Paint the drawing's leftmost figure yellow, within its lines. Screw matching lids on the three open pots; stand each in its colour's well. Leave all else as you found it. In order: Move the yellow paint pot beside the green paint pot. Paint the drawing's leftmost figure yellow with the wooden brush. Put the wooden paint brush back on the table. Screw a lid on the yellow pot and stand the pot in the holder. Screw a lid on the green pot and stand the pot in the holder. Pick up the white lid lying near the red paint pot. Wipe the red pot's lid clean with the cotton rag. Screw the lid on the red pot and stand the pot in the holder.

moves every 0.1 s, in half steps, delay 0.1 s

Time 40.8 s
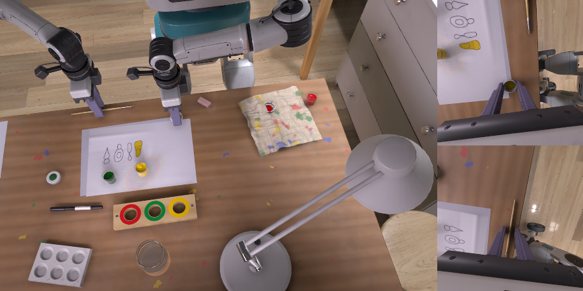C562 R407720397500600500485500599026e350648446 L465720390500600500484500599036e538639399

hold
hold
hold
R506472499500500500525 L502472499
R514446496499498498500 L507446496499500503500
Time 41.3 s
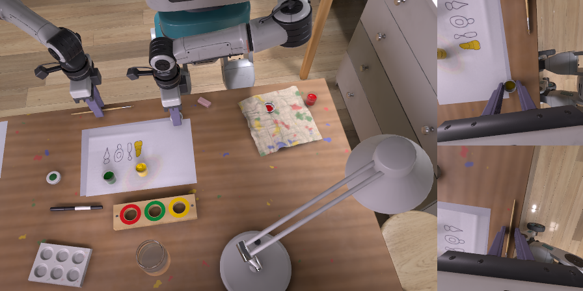C562 R407718397500600500485500599026e350648446 L465718390500600500484500599035e539638399

R526452494501490490500 L516450495498500515500
R539470488502480480500 L520466495497500530500
R546478487502474476500 L524472493495500538500
R547478488501474474500 L524474493494500536500e609508514
R547480488500474472500 L522474494495500535500
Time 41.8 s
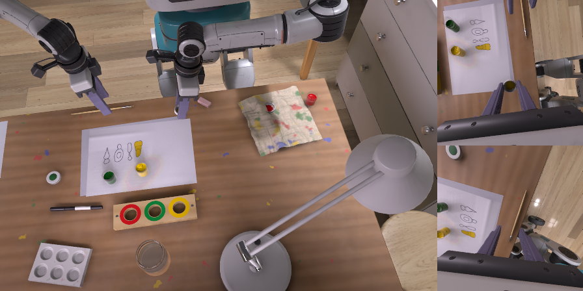C562 R418708395517598503468503595051e350647443 L471707388474597495484501599035e562637400

R547482488498476473500 L523474491495500535500
R547482488498476473500 L525476492495500538500
R548480487495476473500 L525474492495500538500
R548480487494476474500 L525476492494500536500
R547482488494476474500 L525476492494500536500
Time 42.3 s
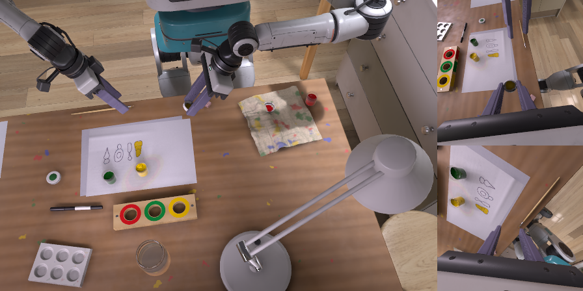C562 R431703391540591507449517584051e351646441 L478700386443581490484500599035e589646411

R546482487493478472500 L524476490494500536500
R547482488493478472500 L524476490495500535500
R547482488490478471500 L524474493496500537500
R548482487488480472500 L524476493495500538500
R547482488488482472500 L524476493494500536500
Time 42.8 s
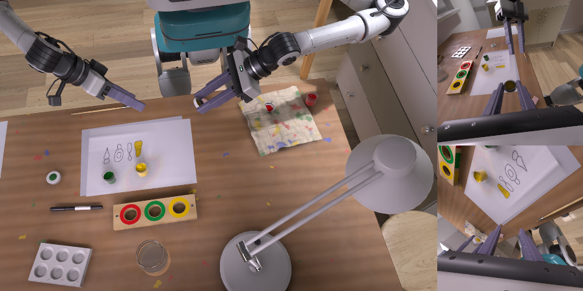C562 R444698388561578510439538570051e352645437 L484693383418556486483500599035e606659428

R547482488488482472500 L525476492494500536500
R547480488485482471500 L524476490494500536500
R547480488485482471500 L524476490493500539500
R547482488485484471500e507488477 L523474491493500539500e502538534
R548482487483484471500 L523474491494500536500e496560544
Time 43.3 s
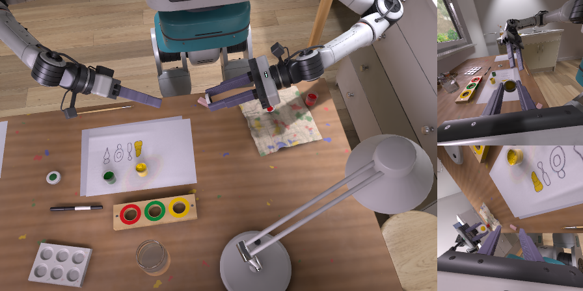C562 R457693385578561514442562553051e353644431 L491687381404524484483499599035e611672443

R547478486480486470500 L523474491492500537500e483576545
R547482488483486471500 L521478492493500535500e479566536
R547482488483488471500 L497480490494500522500
R547482488481488472500 L472484489
R546482487478490471500 L475490494
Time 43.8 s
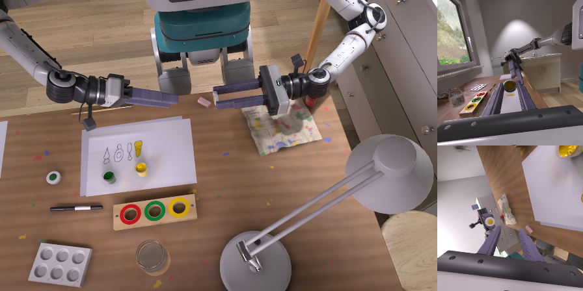C562 R470688381590540516457584534051e357643422 L492681378401500483483501599035e606686448

R546482487480492470500 L492498498
R547480488480494470500
R545480489478494471500 L500500500
R539484491478496471500
R531488493480496470500
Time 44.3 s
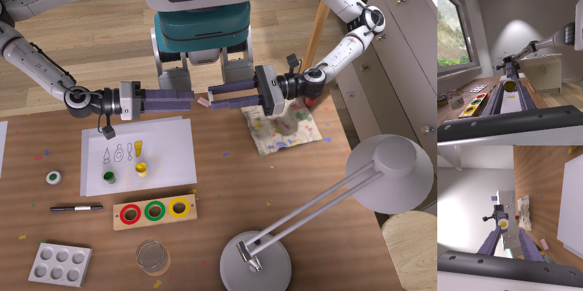C562 R482683378597517516481597514051e362648414 L491680378401500483483501599035e606685447

R528490493479498468500
R525490492479500473500
R516494495485500483500
hold
hold
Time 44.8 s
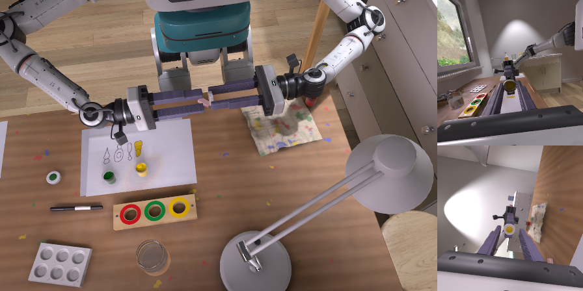C562 R487681377599500516500600500051e365655410 L491680378401500483483501599035e606685447

hold
hold
hold
R499500503
hold
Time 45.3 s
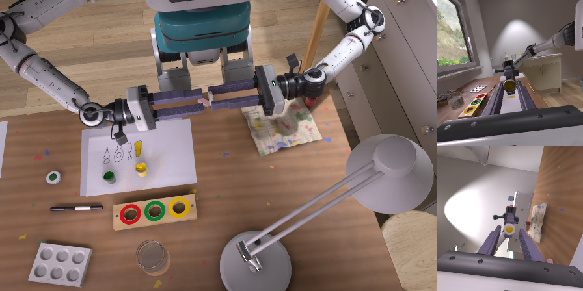C562 R487681377599500516500600500051e365655410 L491680378401500483483501599035e606685447

hold
hold
R511500503
R522498506
R525498506
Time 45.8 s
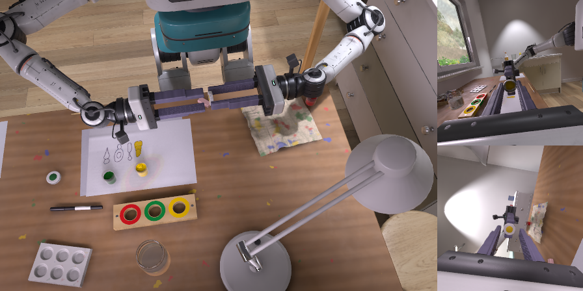C562 R489681378599500516500600500051e366655409 L491680378401500483483501599035e606685447

R522498506
R514498503
hold
hold
hold
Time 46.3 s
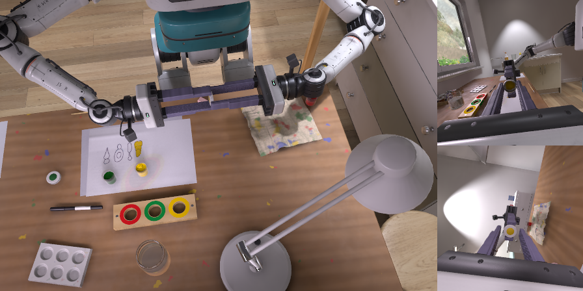C562 R493680379599500516500600500051e367656407 L491680378401500483483501599035e606685447

R499500498500500500474
hold
R500500500
hold
hold
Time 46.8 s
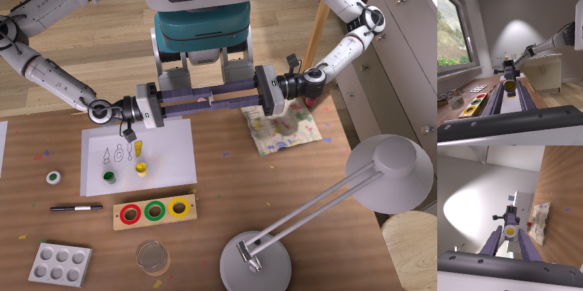C562 R492680379599500516500600500036e367656407 L491680378401500483483501599035e606685447

hold
hold
hold
L500500500500500500516
hold
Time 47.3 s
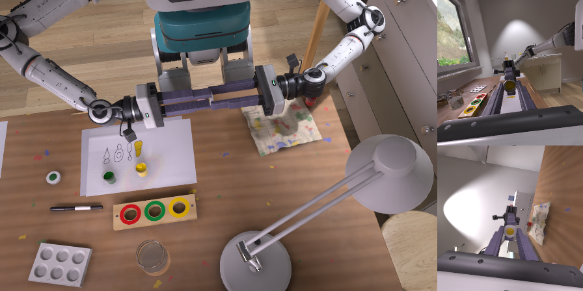C562 R492680379599500516500600500035e367656407 L491680378401500483483501599035e606685447

hold
hold
hold
hold
hold
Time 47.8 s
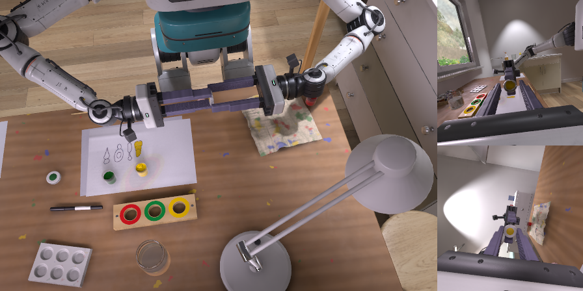C562 R492680379599500516500600500035e367656407 L491680378401500483483501599051e606685447

hold
R474502495 L525500503
R449506489499500503500 L551502500
R446512483491502512500 L554510473
R455516483482502520500 L545520438
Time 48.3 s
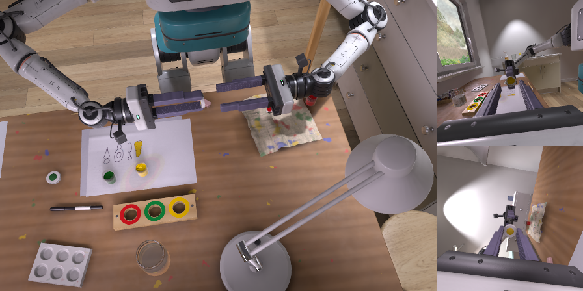C562 R484682376599504515496600497035e363653412 L500681376401500483483501599051e608685450

R458518481479502527500 L531524419
R460518480477502528500 L521524415
R460520480475500529500 L513520427
R462520479477500528500 L508516444
R462520479478500529500 L505508469502498499500
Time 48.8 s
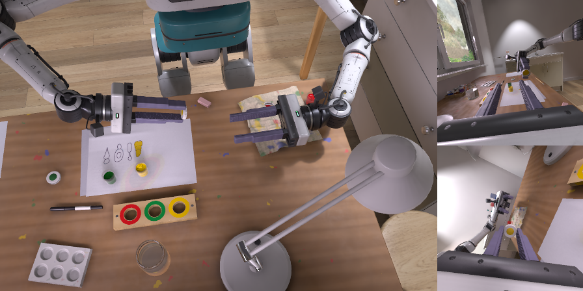C562 R473687371594532510471593476035e359647417 L505687356401500484484500599051e599687437

R462522479478498529500
R463522480478496529500e499478505
R462522479480496528500
R462520479481496530500
R460522480481496530500
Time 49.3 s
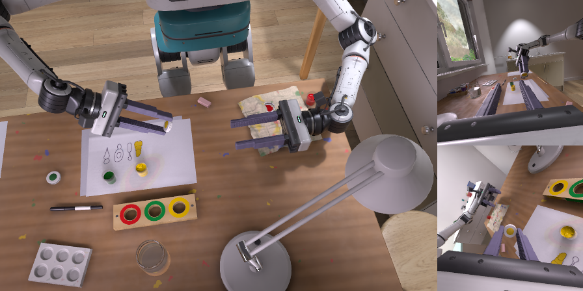C562 R462693365581558503449574457035e359642419 L506687355401500483483500599051e598687437

R462520479481494530500
R462522479481492530500
R462522479482492532500
R463522480483492531500
R463522480483490531500
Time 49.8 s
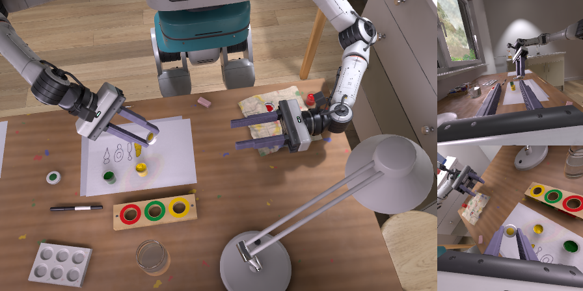C562 R452699359561579496434548442035e360639417 L506687355401500483483500599051e598687437

R462522479484490533500e513480483
R462520479486490532500
R463520480486488532500
R467518484489488532500
R476514487489488532500
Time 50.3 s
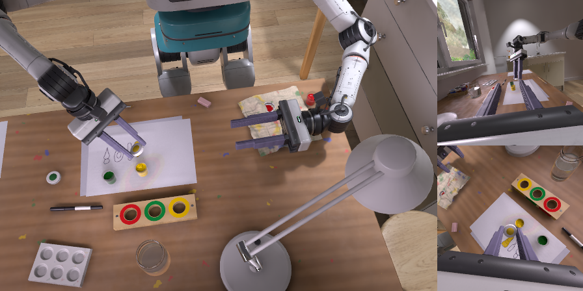C562 R441704354536593490431519430035e363635413 L506687355401500483483500599051e598687437

R478512487489488532500
R479510489491488531500
R489506493495494519500
hold
R500500500500500500500
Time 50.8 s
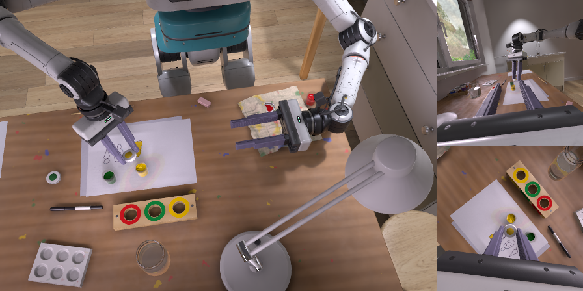C562 R438706351517597485435500424035e368631408 L506687355401500483483500599051e598687437

hold
R503502498
R524510481
R541518466e537486461
R533518473e531490470
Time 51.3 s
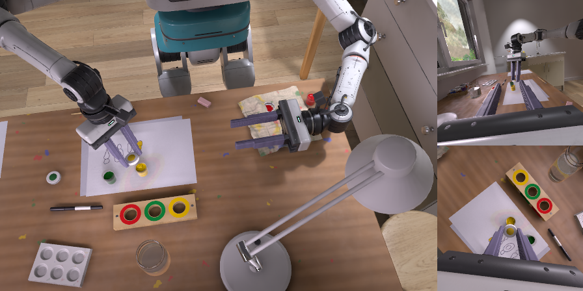C562 R442709348517598486435500424035e372630403 L506687355401500483483500599051e598687437

R512514488
R502508496500500500500
R504504495502500503500
R505502497509500511500
R502504499516500519500
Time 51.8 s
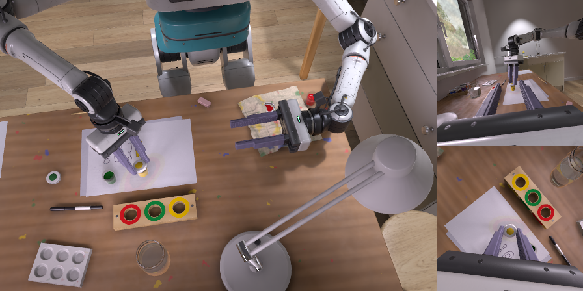C562 R444711346513598489435500424035e377629398 L506687355401500483483500599051e598687437

R500506500518500522500
R498510501517500520500
R498512501510500513500
R499512503
hold
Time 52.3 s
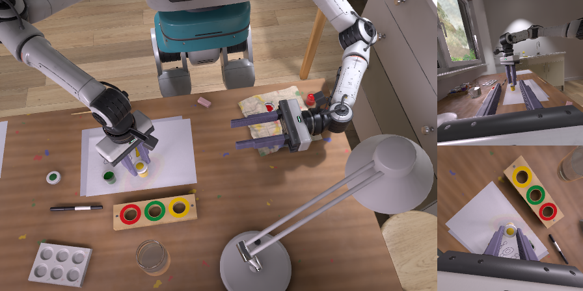C562 R445710345500600499435500424035e387627392 L506687355401500483483500599051e598687437

hold
R496496505502500499500
R492484510498500497500
R480478517490500487500
R470484525483500480500
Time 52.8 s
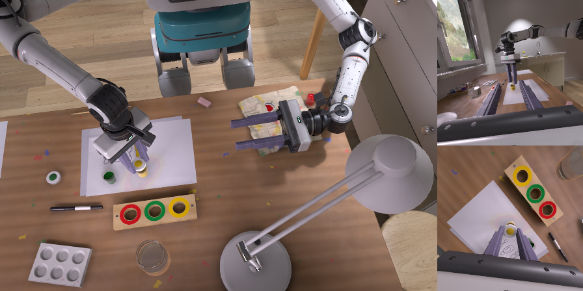C562 R442708347504600496435500424035e381627396 L506687355401500483483500599051e598687437

R469492526482500478500
R477494521485500483500
R488496512492500491500
hold
hold
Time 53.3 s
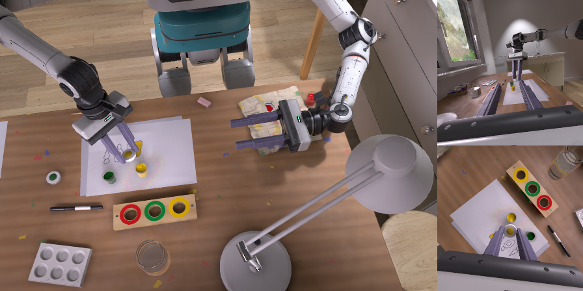C562 R437706352517597485435500424035e367631408 L506687355401500483483500599051e598687437

hold
R524512478
R544520460
R534520468
R513514487
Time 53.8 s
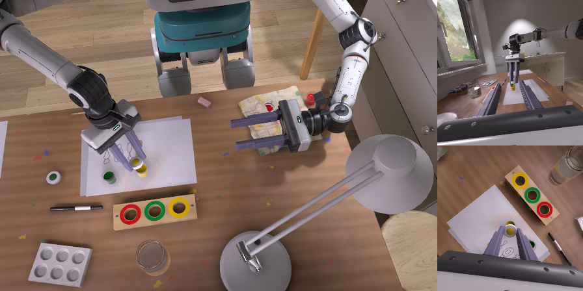C562 R444710346517598486435500424035e374631401 L506687355401500483483500599051e598687437

R504508495500500500500
R504504495504500502500
R502504496509500511500
R500504500516500519500
R498508501518500522500e555480463
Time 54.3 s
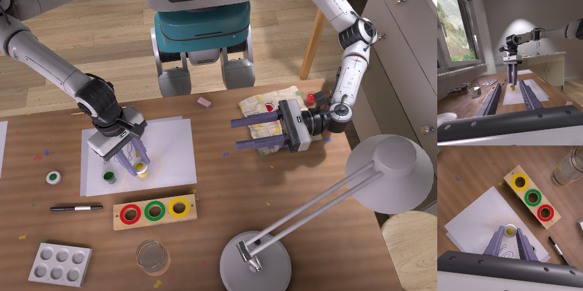C562 R445711345510599492435501424035e380629396 L506687355401500483483500599051e598687437

R500510500517500520500
R497512499510500513500
hold
hold
R497512502
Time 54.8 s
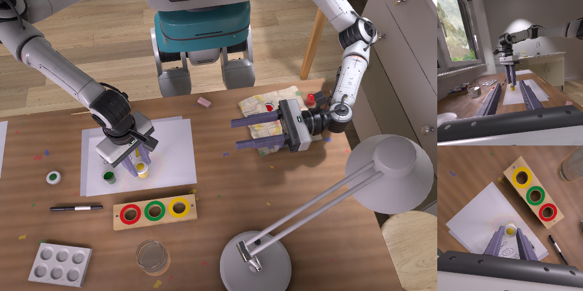C562 R445711345501600500435501424035e387627392 L506687355401500483483500599051e598687437

hold
hold
hold
hold
R493496504
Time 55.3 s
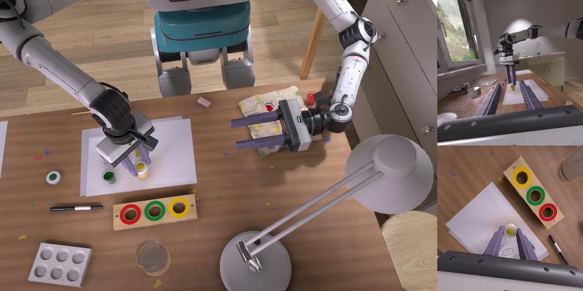C562 R445711345501600500435501424035e387627392 L506687355401500483483500599051e598687437

R489484509496500498500
R481478516488500488500
R470482525483500480500
R470492527482500478500
R477494521485500483500
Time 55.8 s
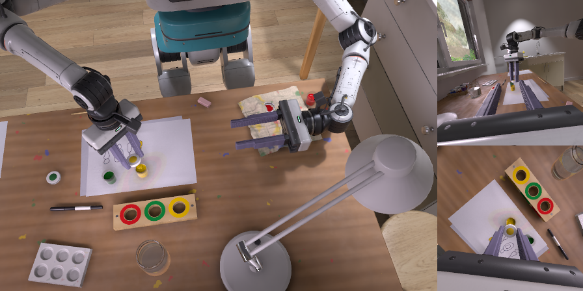C562 R439707350513598488435500424035e372629404 L506687355401500483483500599051e598687437

R490496511492500491500
hold
R500502500
hold
hold
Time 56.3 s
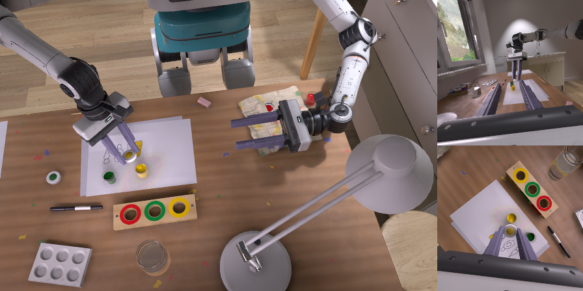C562 R438706351517597485435500424035e368631408 L506687355401500483483500599051e598687437

hold
R523510479
R543518463
R535520470
R513514487
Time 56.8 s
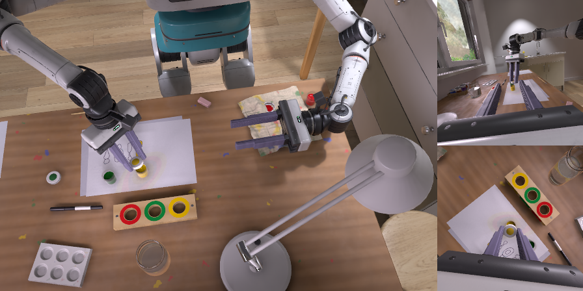C562 R444710346517598486435500424035e374630401 L506687355401500483483500599051e598687437

R504508495500500500500
R505504497504500502500
R503502498509500511500
R499502498516500519500
R500506500518500522500
